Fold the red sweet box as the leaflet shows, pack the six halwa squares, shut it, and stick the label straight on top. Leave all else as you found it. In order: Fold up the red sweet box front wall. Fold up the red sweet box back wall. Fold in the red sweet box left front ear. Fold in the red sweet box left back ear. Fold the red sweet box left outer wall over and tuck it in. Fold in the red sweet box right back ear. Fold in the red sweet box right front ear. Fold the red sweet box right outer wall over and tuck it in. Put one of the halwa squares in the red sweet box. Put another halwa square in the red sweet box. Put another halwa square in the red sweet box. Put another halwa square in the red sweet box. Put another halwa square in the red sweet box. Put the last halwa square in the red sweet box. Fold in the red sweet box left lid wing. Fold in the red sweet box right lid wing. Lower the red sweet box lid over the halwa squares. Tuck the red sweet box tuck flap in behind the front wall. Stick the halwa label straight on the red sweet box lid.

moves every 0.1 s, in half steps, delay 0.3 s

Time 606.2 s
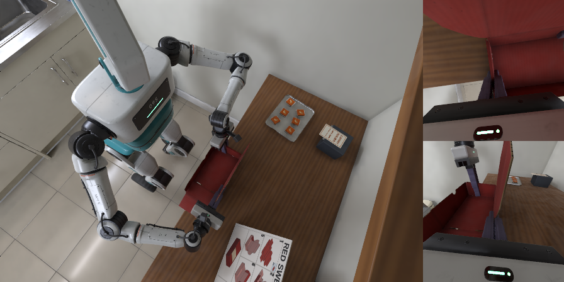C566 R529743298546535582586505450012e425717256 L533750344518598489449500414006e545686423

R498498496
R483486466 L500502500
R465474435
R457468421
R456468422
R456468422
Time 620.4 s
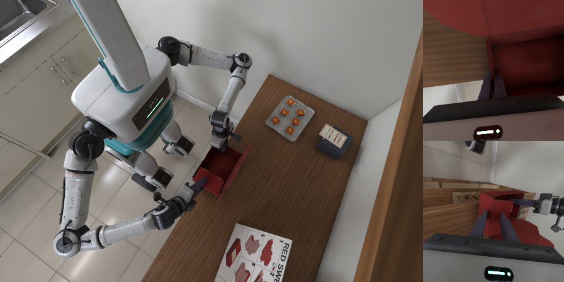C566 R507735301548566557533426558036e402698245 L533750344518598489450500414006e545686423

R504512505454500526500
R503514502458500524500
R503512502462500521500
R502508501476500513500
hold
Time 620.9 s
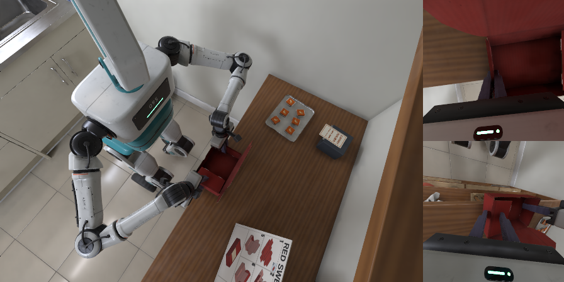C566 R508737302533589531544456578036e422696245 L533750344518598489450500414006e545686423

hold
hold
R498508499474500508497
R497512498451502515492
R498512499463502511500e567480528
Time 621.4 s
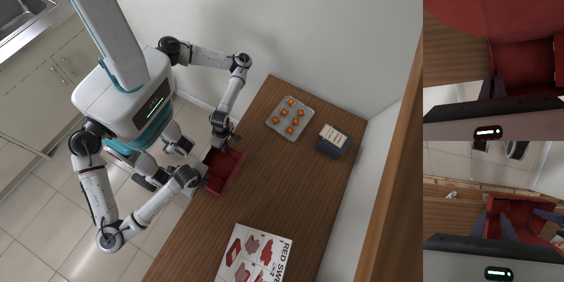C566 R508738302524596514548476584036e436694248 L533750344518598489450500414006e545686423

R496518495486500501500e515492506
R496532488
R498540487500500500479
R501530491
hold
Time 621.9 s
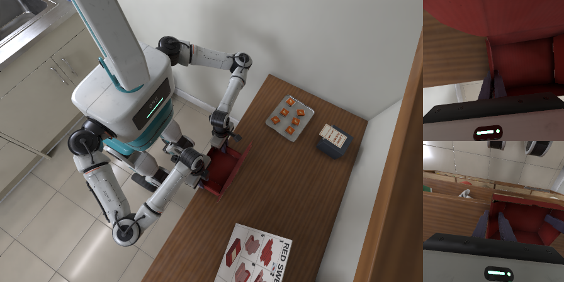C566 R507741302518598490549500587029e448691252 L533750344518598489450500414006e545686423

hold
R501518498
R502516501500498500497
R502522501
R502530501500500500500
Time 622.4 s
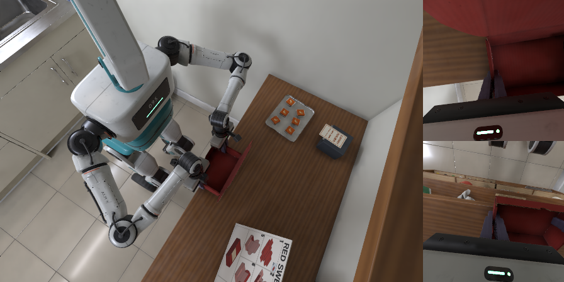C566 R507746300518598490550500587007e445693252 L533750345518598490450500413006e545686423

R502536501500500500508
R500538500
R500536500
R500530500
R502512501
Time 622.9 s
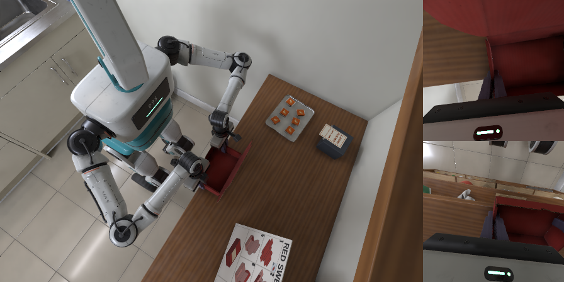C566 R507746300518598489550501587006e445693252 L533750345518598489450500413006e545686423

hold
hold
B501500500
B510500500
B524500500
B537500500
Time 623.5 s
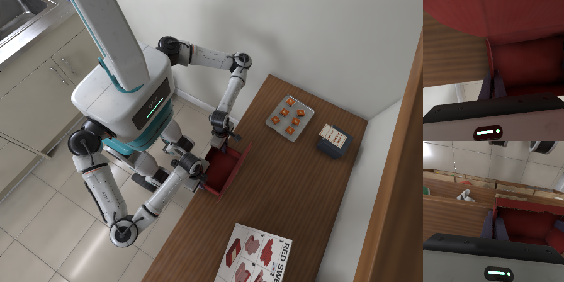C566 R507749300518598489550500587006e445694252 L533750344518598490450500413006e545686423

R503502499 B540500500
B532500500
B516500500
hold
hold
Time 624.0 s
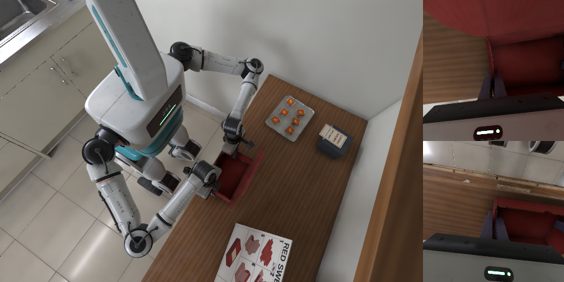C566 R521749292518598490550500587007e457694245 L547749337518598490450500413007e557686416

hold
hold
hold
R500500500500500500516 L500500500500500500516
hold
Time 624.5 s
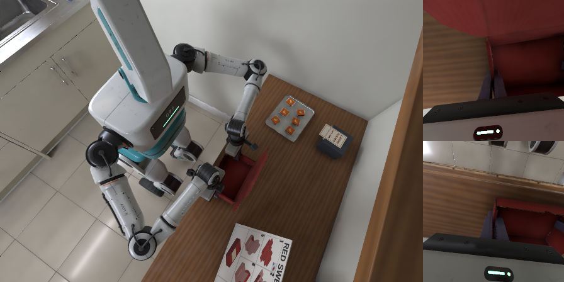C566 R523749291518598490550500587006e460694243 L549750336518598490450500414006e560686414

hold
hold
hold
hold
R500498500 L500498500
R500464500 L500464500
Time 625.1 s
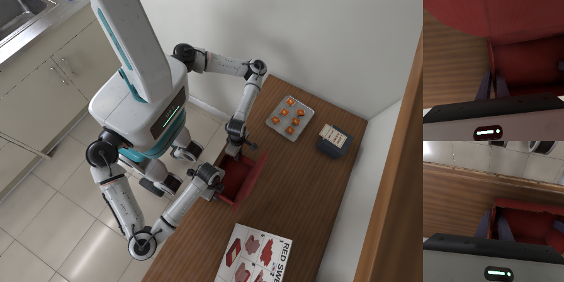C566 R523749291518598490550500587022e460694243 L549749336518598489450500414023e560686414

R500420500500500500514 L500420500500500500535
R499402495503506499500e512434488 L508402507500496500500
R497410489509514501500e500424484 L518406517500490500500
R497436482521536503500e481456482 L545436546501474498500
R497464475535558504500e461492479 L573470574500456496500
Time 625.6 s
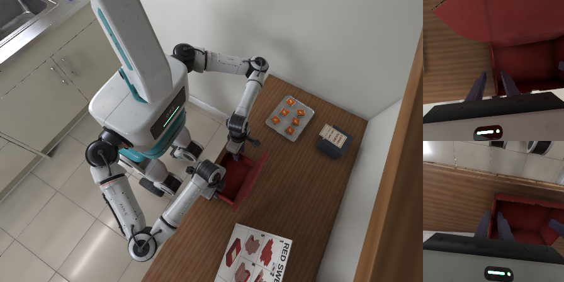C566 R523738291518598490550500587022e462690243 L549738336518598489450500413054e561682414

R494482471542568504500 L586492586500446496500
R493484468542570504500 L589500588499444497500
R494484466542570504500 L588508590499444497500
R494484466542572504500 L588516590501444498500
R494484466542572504500 L588520587501444498500
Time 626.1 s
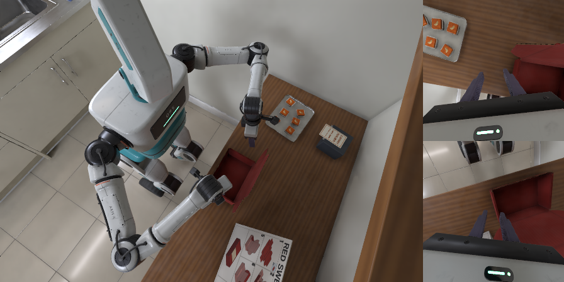C566 R521724284515598510584482552036e454681237 L566726352523597496483500401057e561674426

R494484466542570504500 L587522585501444498500
R493484468542570504500 L589524586503446499500
R495484469542570504500 L585524584502448501500
R500482472542570504500 L557516557501464498500
R503480476543566502500 L522506522499486497500
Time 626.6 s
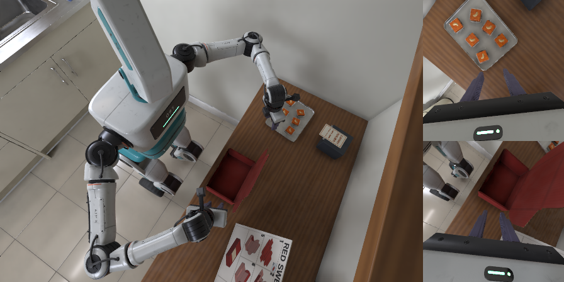C566 R520720275528590534595479478036e435684232 L590731377522597509537500407057e556676442

R513470478544536493500
R528458477546498478500
R545446480546470467500
R556440489545456459500
R540458499530466469500
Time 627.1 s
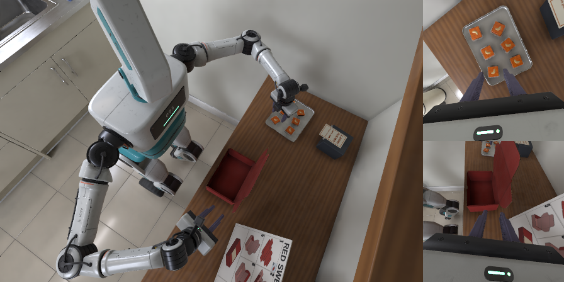C566 R521713268549571550572499431036e416683232 L600734387520597513556500417057e554676445

R517484503513486487500
hold
hold
hold
hold
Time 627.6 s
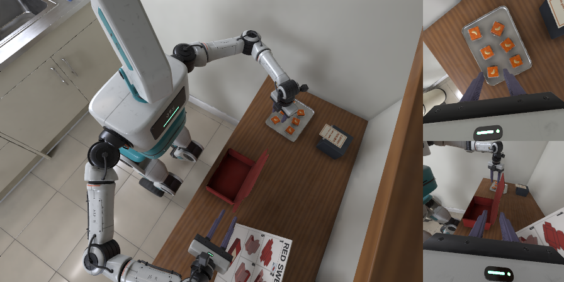C566 R531702266546541578587497451036e429692234 L600734387520597513555500417057e555676445

hold
L500502500
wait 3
L500534500
L499566502
L499564502
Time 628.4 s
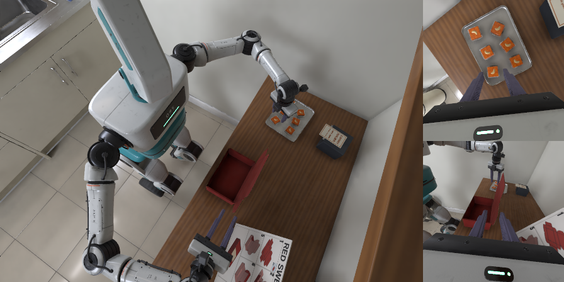C566 R531702266546542578587497450036e429692234 L600734387520597513555500417057e554677445

L499542502500500500497
L500520500
hold
hold
L500500500500500500497
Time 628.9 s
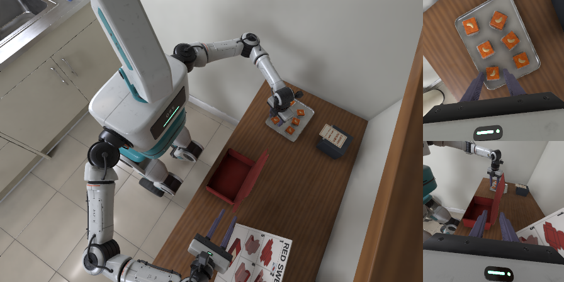C566 R531702266546542578587497450036e429692234 L600746387520597513555500417057e554681446

L500500500500500500497
L500500500500500500497
L500500500500500500497
L500500500500500500497
L500500500500500500497
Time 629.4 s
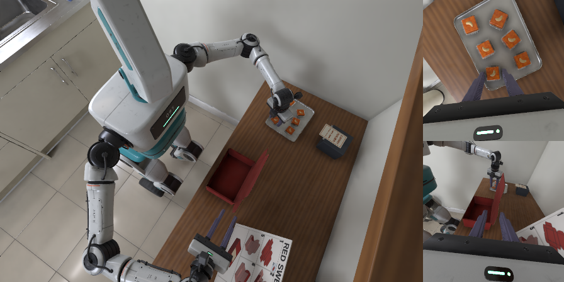C566 R531702266546542578587497450036e429692234 L600747387520597513555500417051e554681446

L500500500500500500497
L500500500500500500497
hold
L500500500500500500497
L500494500
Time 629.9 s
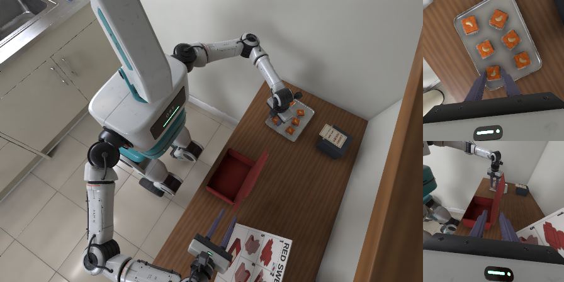C566 R531702266546542578587497450036e429692234 L600747387520597513555500417044e554681446

L500466500
L493436491500504500500
L466436463500522500500
L435450433500542500500
L418460419500552500500
L411468414500556500500e515486463
L412472410500556500500
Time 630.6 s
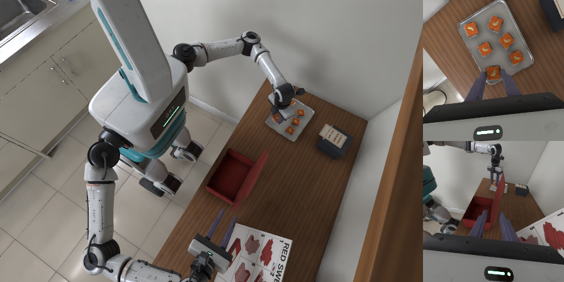C566 R531702266546542578587497450036e429692234 L596736383521597512549500413044e555678445

L414476407499554502500
L419482402499544502500
L424490401496532502500
L428498399493526503500
L429502397493524503500
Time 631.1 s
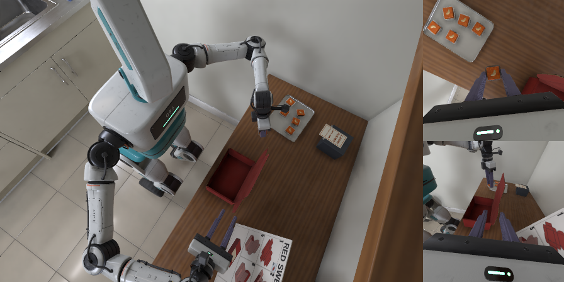C566 R531702266546542578587497451036e429692234 L573727359525597500499500400044e559675434

L429504397493522503500
L432504396493522503500
L432506396493522503500
L432504396493522500500
L432504396493522500500
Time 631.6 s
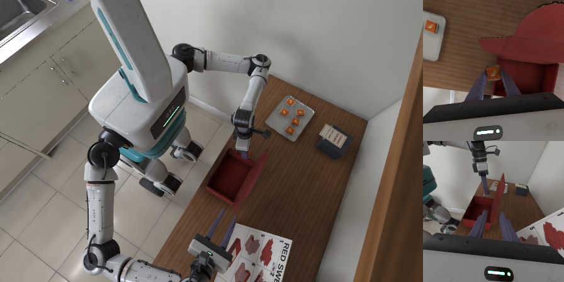C566 R531702266546542578587497450036e429692234 L552727331521597490473496404044e562676408

L441506400492522502500
L486512415495516501500
L530518434497508501500
L533514464
L515506490497500501500
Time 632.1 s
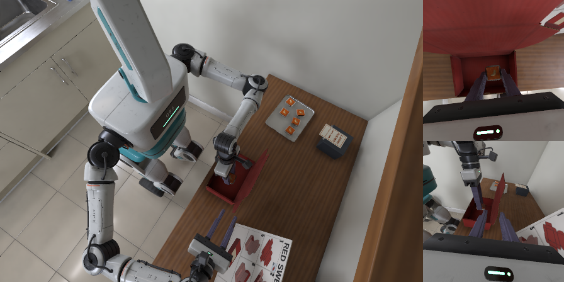C566 R531702266546542578587497450036e429692234 L534728303517597481454490412044e555676382

hold
hold
hold
hold
hold
